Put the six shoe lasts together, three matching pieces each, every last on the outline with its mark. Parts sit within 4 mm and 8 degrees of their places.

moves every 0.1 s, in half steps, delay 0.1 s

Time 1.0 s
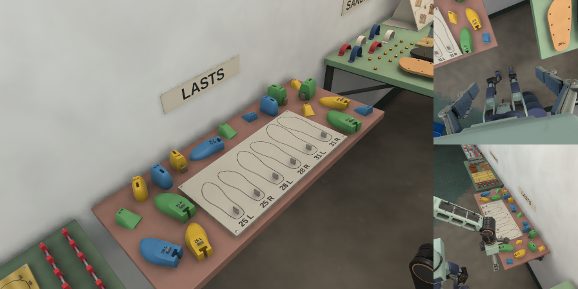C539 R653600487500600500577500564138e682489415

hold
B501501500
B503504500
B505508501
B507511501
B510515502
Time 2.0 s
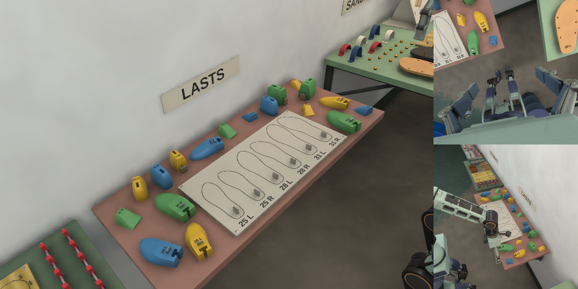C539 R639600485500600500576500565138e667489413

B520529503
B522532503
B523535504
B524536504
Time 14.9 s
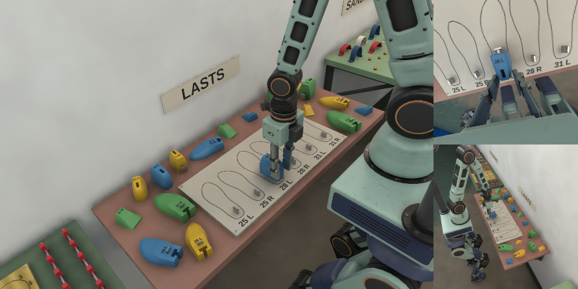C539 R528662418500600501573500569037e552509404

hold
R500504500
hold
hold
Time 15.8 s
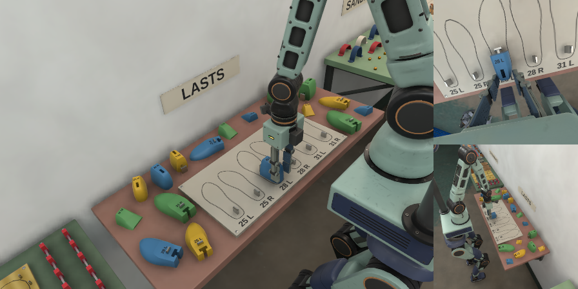C539 R528664418499600501573500569039e551510405

hold
hold
R500500500
hold
hold
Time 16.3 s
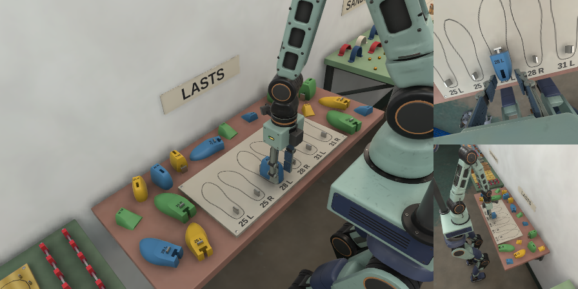C539 R528664418499600501573500569050e551510405

R500484500
R498466501
R485444501
R468430500500500500503
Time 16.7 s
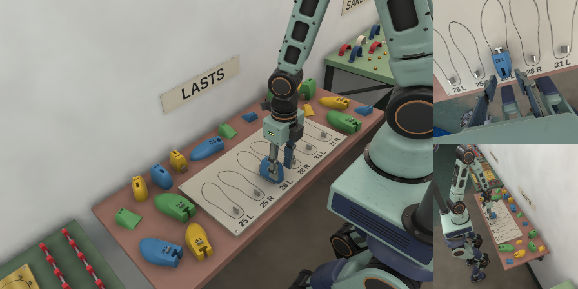C539 R527657418499600501573500569050e558507401

R442436498500502500500
R415452499500506500500
R396472499499510498500
R392488498497514499500
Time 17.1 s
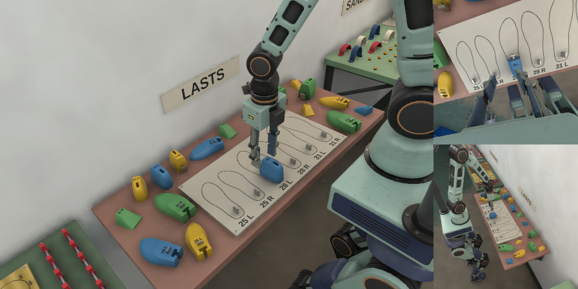C539 R510646418500600501576500565053e558506397

R392500498498516501500
R390504499501516502500
R389506497501516502500
R387506497499516503500
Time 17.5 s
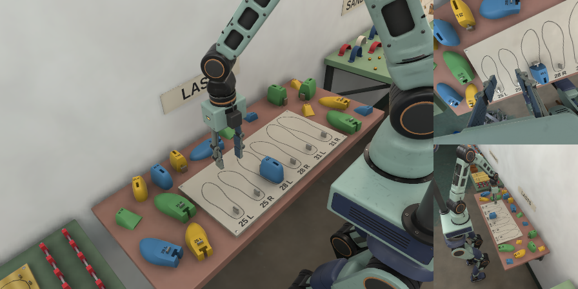C539 R489646417500600501582499557053e547511399

R392506498499516503500
R390506499501516502500
R392506498501516502500
R392506500501516502500
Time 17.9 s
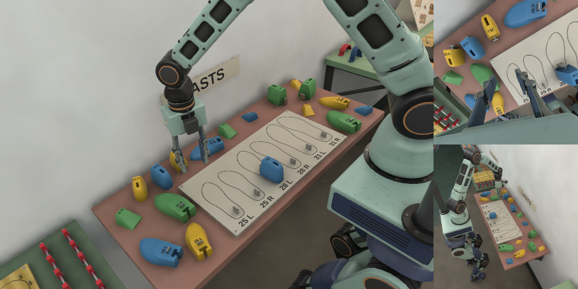C539 R464648416501600500589499546053e531521399

R391508501501516502500
R387510497501516502500
R392512500501514502500
R399516500501510502500
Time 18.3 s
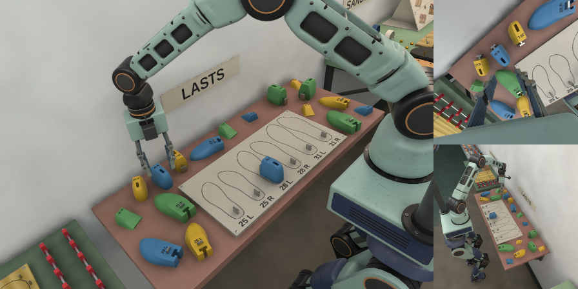C539 R440649416501600500594499535053e516536399

R416522501499506504500
R441524501499502504500
R466518501
R485516499501500502500
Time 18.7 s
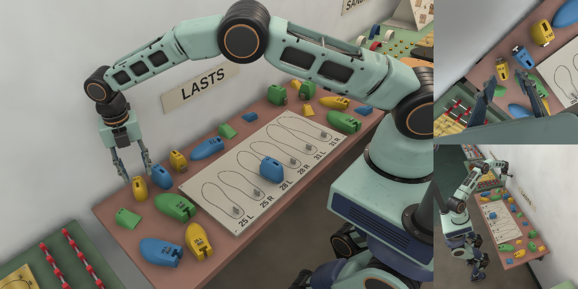C539 R424655416501600500595499531053e505556399

R494508500
R498502501
hold
hold
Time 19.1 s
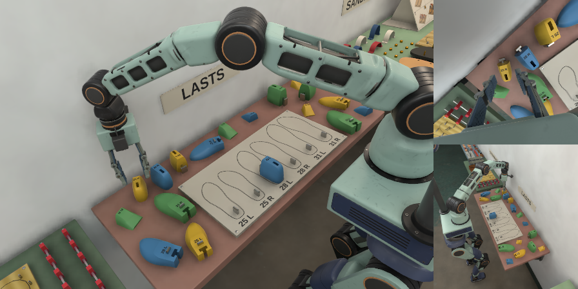C539 R423656416500600500595500531053e504558399

R498512501
R498528501501500502500
R499544498
R501550497
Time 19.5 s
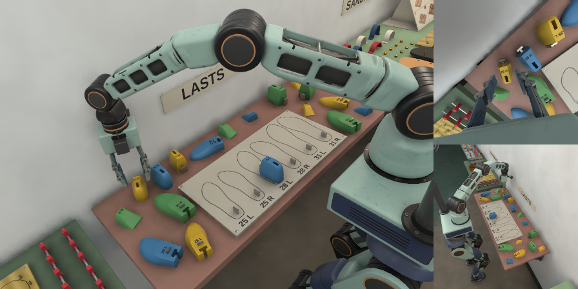C539 R423661416499600500595501531053e503559399

R500544500
R498530501
R500516500
R500506500
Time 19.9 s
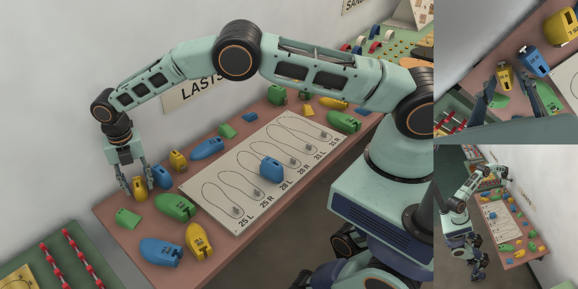C539 R423668416500600500595500531053e502563399

hold
R500500500500498500472
hold
hold
hold
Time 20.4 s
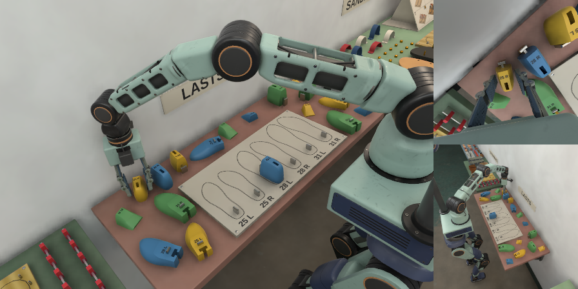C539 R423669416499600500595500532040e502564399

hold
hold
hold
hold
R500492500
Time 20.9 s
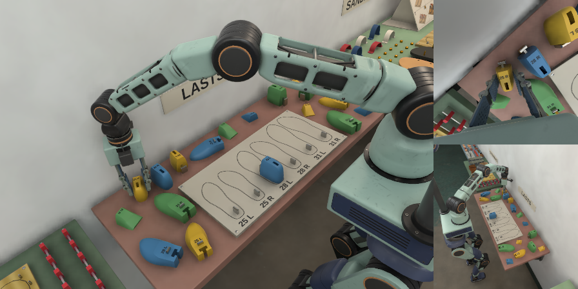C539 R423669416499600500595500532038e502564399

R502478499
R502456499
R504440501
R518430498
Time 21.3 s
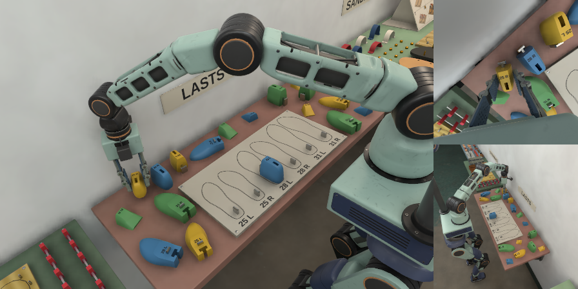C539 R423660416499600500595501532038e504558399

R539430497
R568442494500496500500
R588462492499490498500
R600482490499484498500
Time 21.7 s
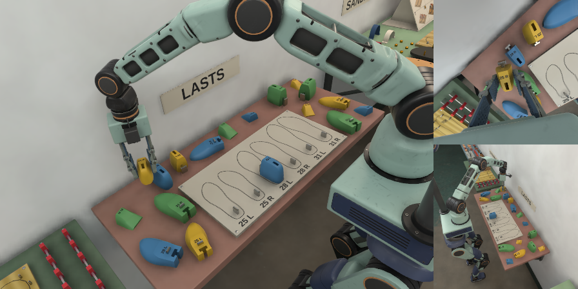C539 R437648415498600500594501535038e514538398

R604496491499482498500
R606508490499482498500
R604512491501482497500
R606512490501480496500
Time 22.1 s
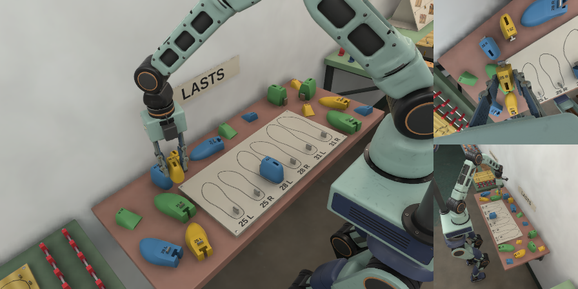C539 R460649413498600501588501548038e528524397

R606510490499480496500
R607512492499480498500
R604512491499482498500
R604514491499482498500
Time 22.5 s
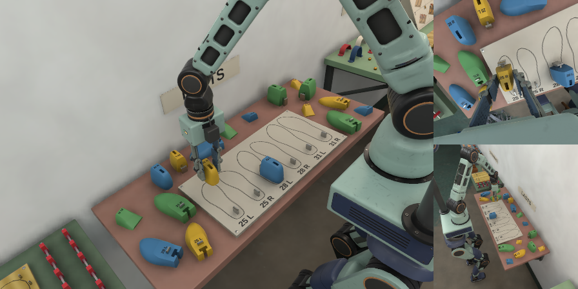C539 R480651411499600500580501560038e537517398

R600516490499484498500
R588516492499488498500
R572516495499492498500
R551516496
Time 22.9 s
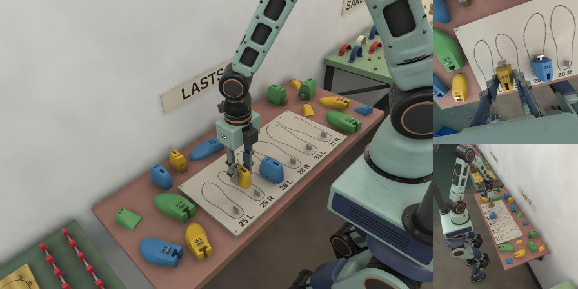C539 R503655409499600500573501568038e548510398

R533516497
R516512499
R508510499
hold
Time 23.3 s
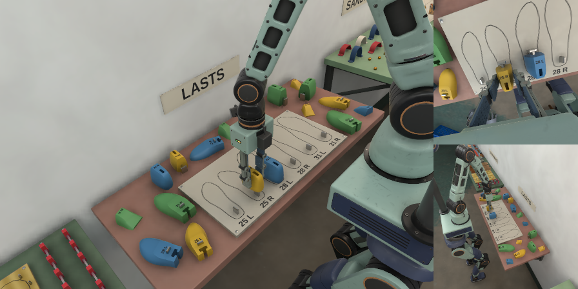C539 R508658408499600500573501568038e548510398

hold
hold
R499506498502498499500
R501512497
R502514499
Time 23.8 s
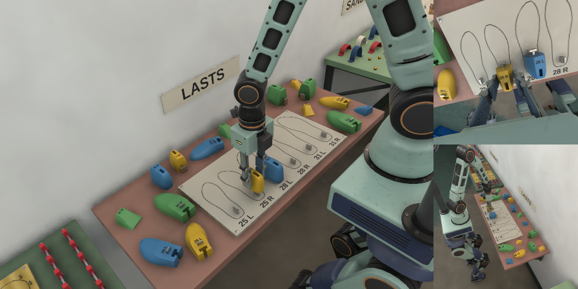C539 R508659408500600500572500569038e546511398

R500512500
R498516501
R500520500
R500520500
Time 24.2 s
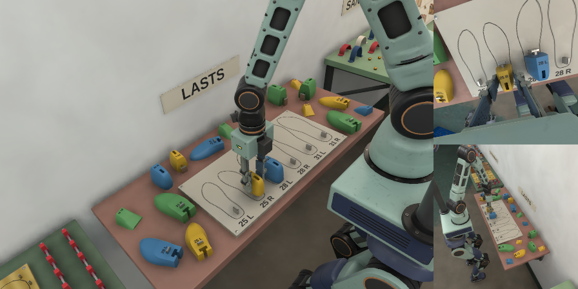C539 R508663408500600501572500569038e542513399

R500518500
R500512500
hold
hold
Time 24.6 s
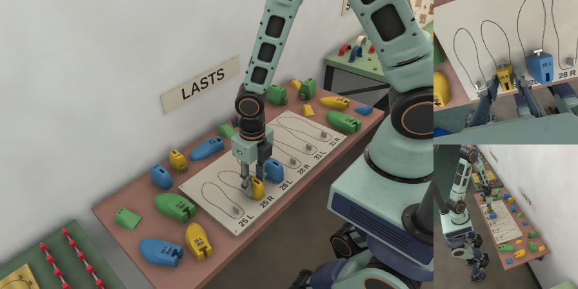C539 R508666408500600501572500569038e540515399

R500504500500500500512
hold
hold
hold
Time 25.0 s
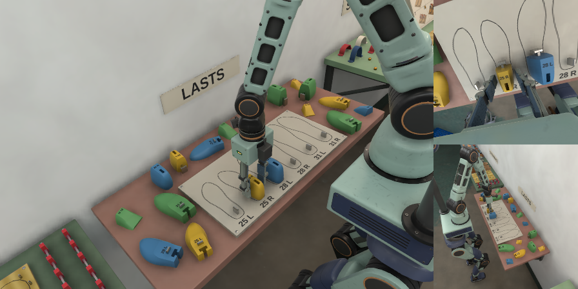C539 R508666408500600501572500569051e540515399

hold
hold
R500486500
R498470501
R491452503
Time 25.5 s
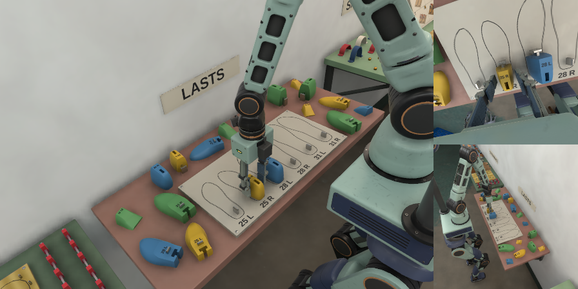C539 R508663408500600501572500569051e543513399

R478438505500500500507
R455438511
R434452518
R419472523499498498500
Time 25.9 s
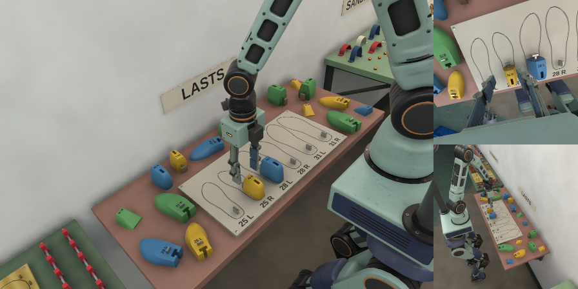C539 R499651411500600501572500569058e549510397

R407486525
R405500523
R403508524501498502500
R403510526
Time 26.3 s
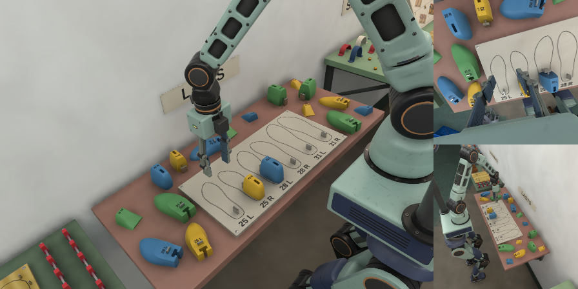C539 R478649416501600500571499570058e537517401

R403510526501498502500
R405512525
R405512525501498502500
R407512525
